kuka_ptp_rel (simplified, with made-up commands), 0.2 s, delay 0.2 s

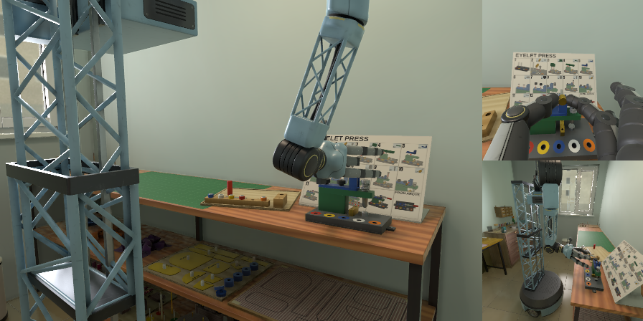R joints 60 88 2 111 120 92 -106, 547 -326 208, 99 2 -11, 1 -100 -3, 10, tips 0 -18 175, 30 95 176, 0 15 177, -30 95 176. Torso joints 894. Base. Camera -396 -732 332, 76 64 -12, 65 -76 -1

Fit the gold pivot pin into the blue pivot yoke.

PTP_REL {A1 0.10, A2 2.53, A3 0.22, A4 -3.18, A5 -0.17, A6 -0.12, A7 0.46}
GRIP(0.0)
